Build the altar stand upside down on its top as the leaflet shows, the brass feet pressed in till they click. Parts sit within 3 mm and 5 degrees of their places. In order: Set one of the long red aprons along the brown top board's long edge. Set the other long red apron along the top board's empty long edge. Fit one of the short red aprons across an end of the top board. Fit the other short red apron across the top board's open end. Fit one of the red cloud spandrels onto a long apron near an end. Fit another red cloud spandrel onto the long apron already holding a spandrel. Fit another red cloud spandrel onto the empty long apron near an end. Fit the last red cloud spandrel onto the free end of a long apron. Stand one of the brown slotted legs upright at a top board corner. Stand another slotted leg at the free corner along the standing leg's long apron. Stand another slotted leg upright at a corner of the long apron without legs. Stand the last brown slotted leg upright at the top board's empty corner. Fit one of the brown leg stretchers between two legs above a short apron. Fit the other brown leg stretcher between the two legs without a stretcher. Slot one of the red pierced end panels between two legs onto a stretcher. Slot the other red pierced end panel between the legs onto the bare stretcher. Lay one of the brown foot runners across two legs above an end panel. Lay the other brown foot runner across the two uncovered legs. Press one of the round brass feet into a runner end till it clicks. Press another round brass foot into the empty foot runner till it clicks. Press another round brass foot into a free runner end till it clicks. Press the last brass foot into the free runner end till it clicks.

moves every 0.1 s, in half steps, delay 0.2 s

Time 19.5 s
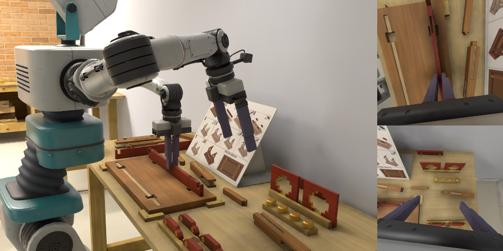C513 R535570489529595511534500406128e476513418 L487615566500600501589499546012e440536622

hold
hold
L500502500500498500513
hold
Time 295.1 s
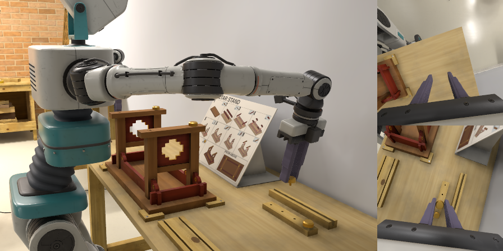C513 R567590493488597519578498562027e507521446 L422590661500600501470499595049e347531659

R428430548498474499500
R425438549498476499500
R421444551499476502500e495474502
R418448554499474502500
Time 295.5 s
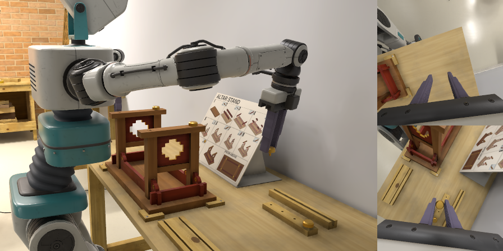C513 R552573502486598514565498576027e505516443 L422590661500600501470499595049e347531659

R417452556499474502500
R414458557499476502500
R413462558499476502500
R412466560499476502500
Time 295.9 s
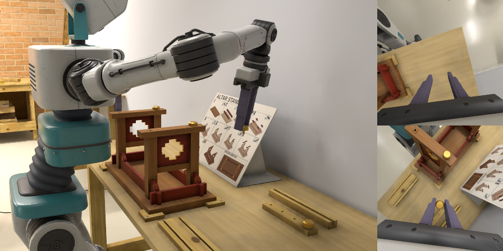C513 R534562514485598510549499587027e505510446 L422590661500600501470499595049e347531659

R410468559501476503500e508468536
R410472559501474503500e508466540
R410474559501474503500e509468548
R410478559498476504500
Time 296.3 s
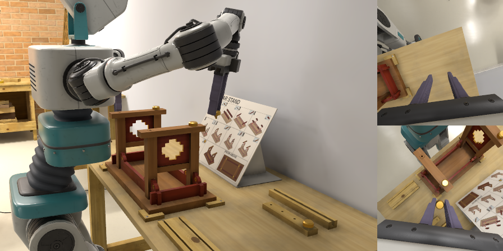C513 R514555527483598506532500595027e507504453 L422590661500600501470499595049e347531659

R409480561498476504500
R409482561501476503500
R409484561501476503500
R408488560501476503500
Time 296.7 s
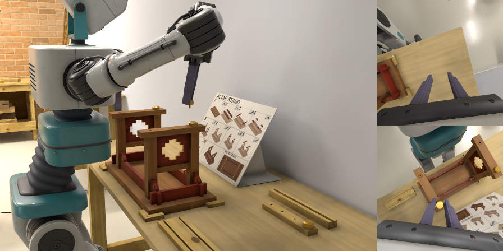C513 R494550540482598501513502599027e508497467 L422590661499600501470499595049e347531659

R408490560500476504500e492470579
R409492561500476504500e488472584
R409496561503476504500e483478588
R409500561503476504500e480484589
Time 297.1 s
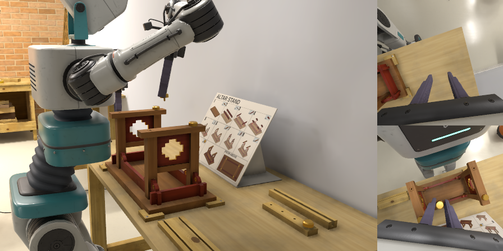C513 R474548553480598496494503600027e507490486 L422590661500600501470499595049e347531659

R409504561502476505500e474488593
R409510561502476505500
R410516559500476504500
R411526557502476505500
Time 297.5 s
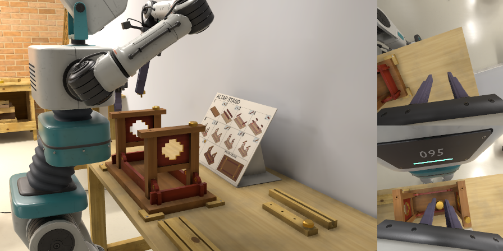C513 R454548566479597493476502597027e501487507 L422590661500600501470499595049e347531659

R420538553502476505500
R444544538502482505500
R468542522503486504500
R488526510
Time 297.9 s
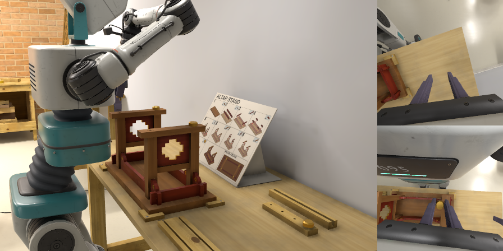C513 R435555578478597488458502591027e493490525 L422590661500600501470499595049e347531659

hold
hold
hold
R509506505
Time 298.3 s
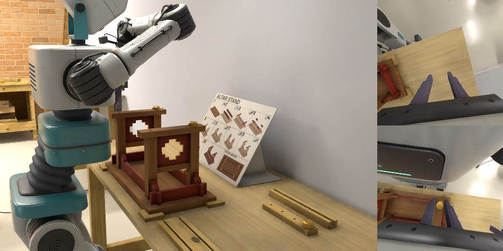C513 R433559580477597488454500589027e493491527 L422590661500600501470499595049e347531659

R517512507
R519512508
R519512508
R511512506
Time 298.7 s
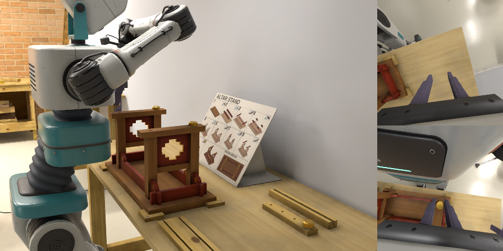C513 R435561581477597488454500589027e494493527 L422590661500600501470499595049e347531659

R504510502
R500506500
R500504500
hold
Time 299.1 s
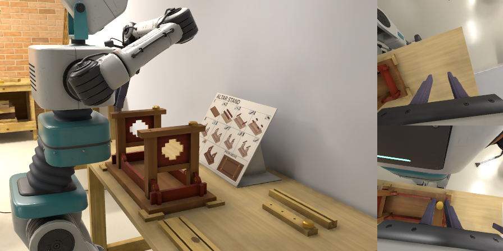C513 R437563582477597488454500589027e494494527 L422590661500600501470499595049e347531659

R502500501
R499500502
hold
R498500499
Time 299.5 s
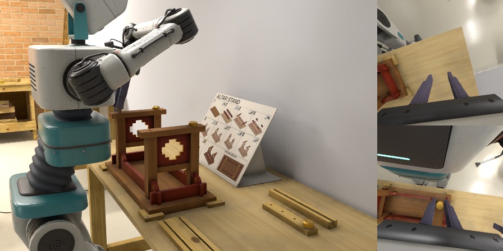C513 R437564582477597488454500589027e494494527 L422590661500600501470499595049e347531659

R499500497
hold
R503500499
R503502499
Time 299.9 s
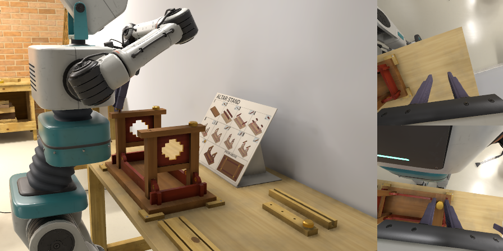C513 R437564582477597488454500589027e494494527 L422590661500600501470499595049e347531659

R500504500
R499506502
R499508502
hold
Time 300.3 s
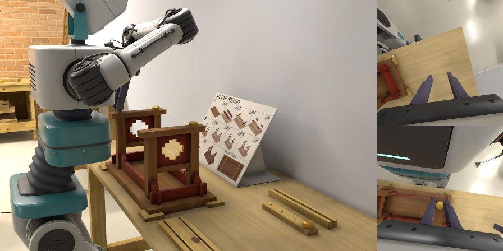C513 R437565582477597488454500589027e494495527 L422590661500600501470499595049e347531659

hold
hold
R500506500
R500512500
R500514500
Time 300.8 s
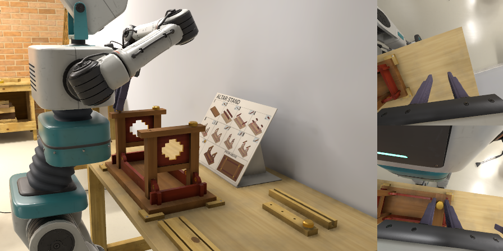C513 R437566582477597488454500589027e495495528 L422590661500600501470499595049e347531659

R501514498
R501518498
R501522498
R501522498
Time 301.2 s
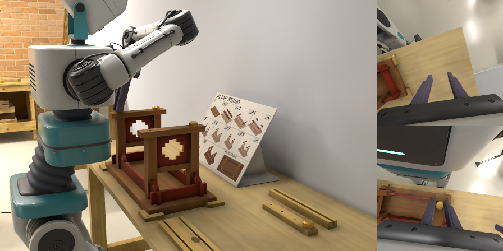C513 R437567582477597489454499589027e495495528 L422589661500600501470499595049e347531659

R501520498
R501512498
R501504498
R501498498
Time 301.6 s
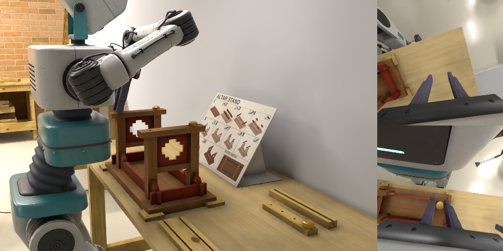C513 R437567582477597489454499589027e495496528 L422590661500600501470499595049e347531659

R501492498
R498490499
R500490500
hold
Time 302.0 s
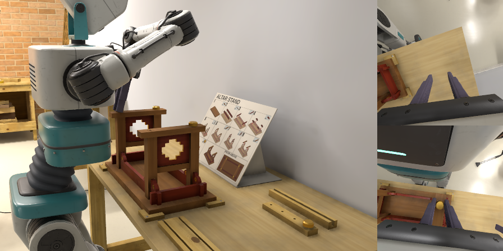C513 R437566582477597488454500589027e495495527 L422590661500600501470499595049e347531659

hold
R498496499
hold
hold
R500502500
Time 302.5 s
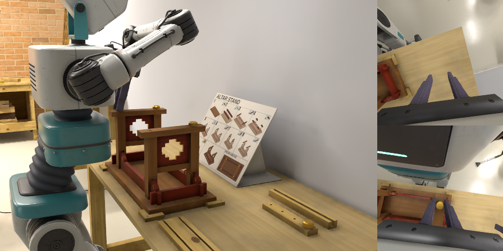C513 R437566582477597488454500589027e495495527 L422590661500600501470499595049e347531659

R500504500
R500504500
R498504499500500500514
hold
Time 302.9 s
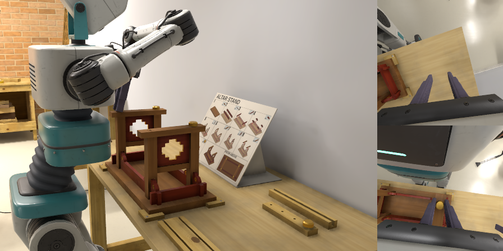C513 R437567582477597488454500589027e495495528 L422590661500600501470499595049e347531659

hold
hold
hold
hold
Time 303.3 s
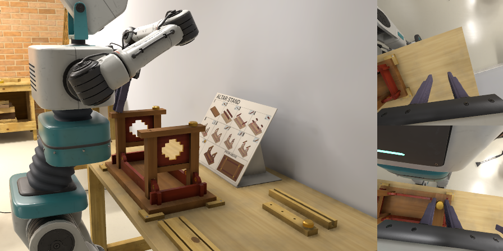C513 R437567582477597488454500589041e495495528 L422590661500600501470499595049e347531659

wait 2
R510476503
R525452504500496500500
R555448499500490500500
R582456491501486498500
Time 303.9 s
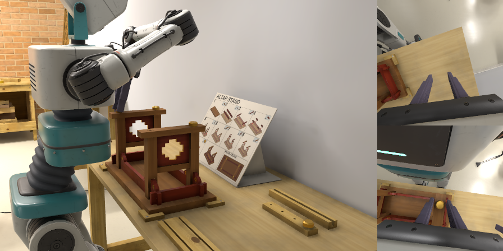C513 R438563582477597488454500589041e495494526 L422590661500600501470499595049e347531659

R595468478501484498500
R597480465501484498505
R597492456501484498500
R598500452499484497500
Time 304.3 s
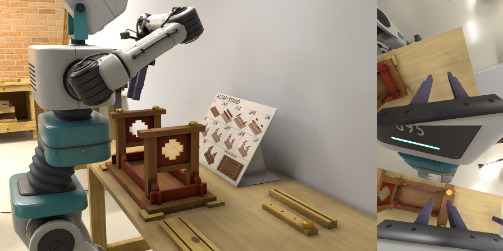C513 R456555579479597487445499583041e501495517 L422590661500600500470499595049e347531659

R597506449499484497500
R593508447501484498500
R591510446501484498500
R591512446499484497500e518512444
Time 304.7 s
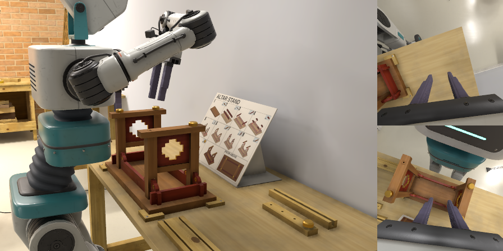C513 R478555568481597485435499576046e509499504 L422590661500600500470499595049e347531659

R591516444498482499500e509498444
R589518443498482499500e507502443
R587518442499484497500e505502446
R587520442499484497500e502500449
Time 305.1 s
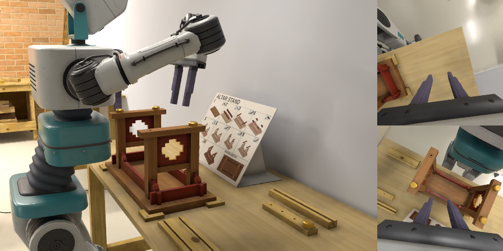C513 R498558555484597483426499567046e512501491 L422590661500600500470499595049e347531659

R585522441501484498500e504508450
R584526438501484498500e506518454
R584526438498484499500
R584528438498484499500
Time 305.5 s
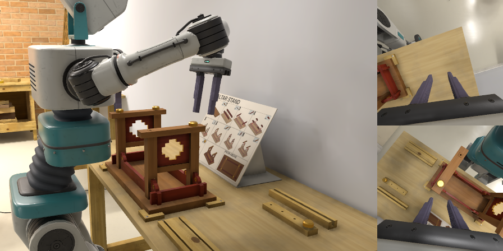C513 R517562542486597482418499557046e513503479 L422590661500600500470499595049e347531659

R582528439499482497500
R581530436499482497500
R581532436498484499500
R581534436498484499500
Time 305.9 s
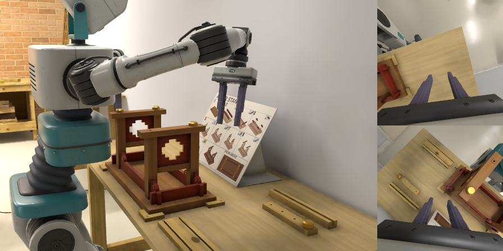C513 R536569528489597480411500546046e514508472 L422590661500600500470499595049e347531659

R578534437499484497500
R576536436501484498500
R575538433500482500500
R574540432498482499500e503514495
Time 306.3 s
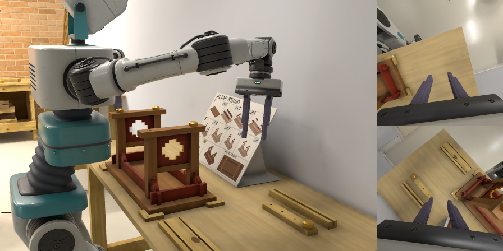C513 R553576514492597478406500535046e515514467 L422590661500600501470499595049e347531659

R571542433498484499500
R568544434499484497500
R565550432499484497500
R560556432498484499500
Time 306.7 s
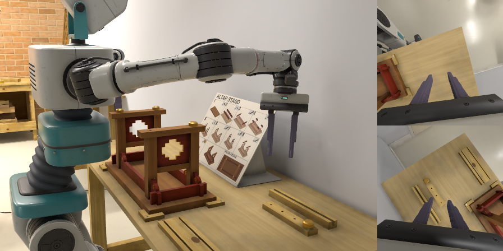C513 R569585499494597477403499523046e515518467 L422590661500600501470499595049e347531659

R549564433498482499500
R533568436498482499500
R510560451498486499500
R492546473499492497500
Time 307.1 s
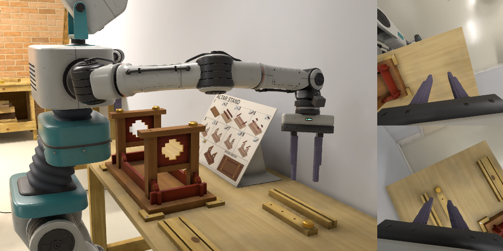C513 R581598483497597475401499510046e516525467 L422590661500600500470499595049e347531659

R489524490499496497500
hold
hold
R502514496
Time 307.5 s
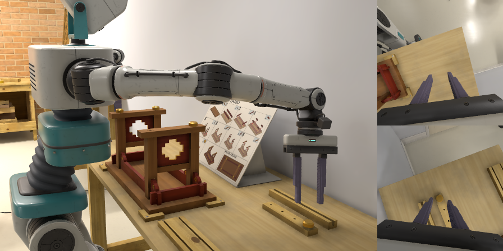C513 R580607478499597474400500504046e515527462 L422590661500600501470499595049e347531659

R504530493
R502540492
R500544491
R499544488
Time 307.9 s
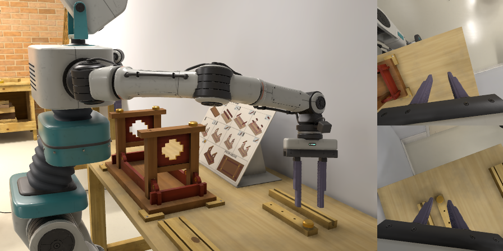C513 R580611477499597474400500505046e515530462 L422590661500600501470499595049e347531659

R499540488
R499524493
hold
hold
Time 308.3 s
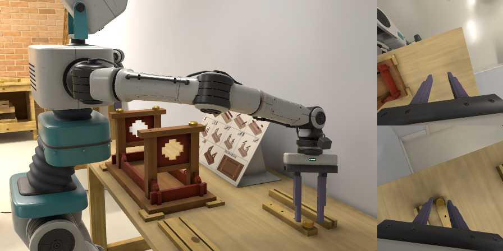C513 R580620474499597474400500505046e515534463 L422590661500600501470499595049e347531659

R500500500500500500460
R500500500500500500460
R500500500500500500460
R500500500500500500464
hold
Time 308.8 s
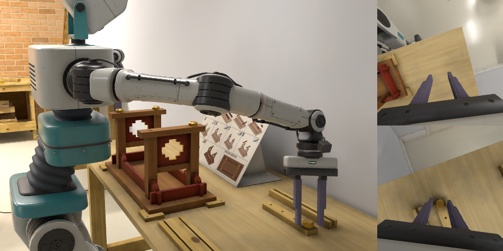C513 R580620474499597474400500505027e515534463 L422590661500600501470499595049e347531659

hold
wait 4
R500474500
R495448502
R470430509
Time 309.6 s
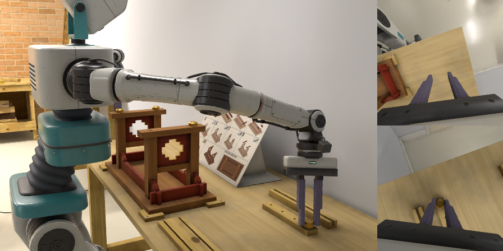C513 R580618474499597474400500504027e515533462 L422590661500600501470499595049e347531659

R442426519
R423430525
R414438527
R410444530
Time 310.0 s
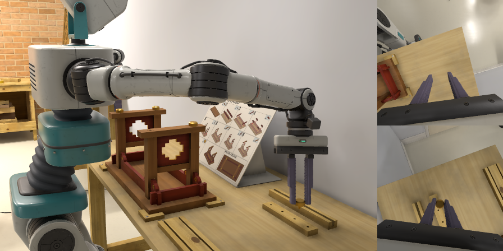C513 R570603478500597474400501504027e510525451 L422590661500600500470499595049e347531659

R407446530
R406448530
R405450531501502503500
R405452531
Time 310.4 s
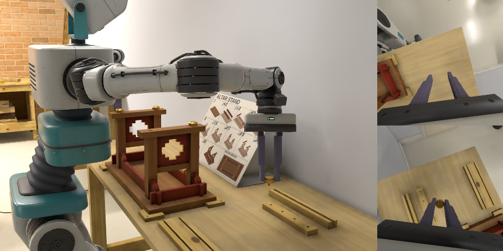C513 R550591485500597474400502504027e505521442 L422590661500600500470499595049e347531659

R405452531
R405454531498502504500
R404454533e498476504
R404454533
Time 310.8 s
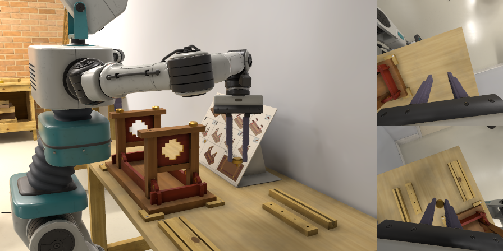C513 R529580491500597474400501505027e502519439 L422590661500600501470499595049e347531659

R402456532501502503500
R402458532
R402458532
R401460534e507448535
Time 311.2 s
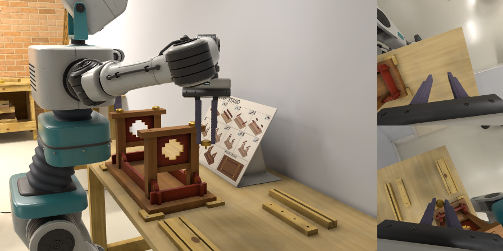C513 R508570498500597475400502506027e503513441 L422590661500600501470499595049e347531659

R398462535e501432541
R398464535e500434547
R402468532500502504500e500442552
R419482525
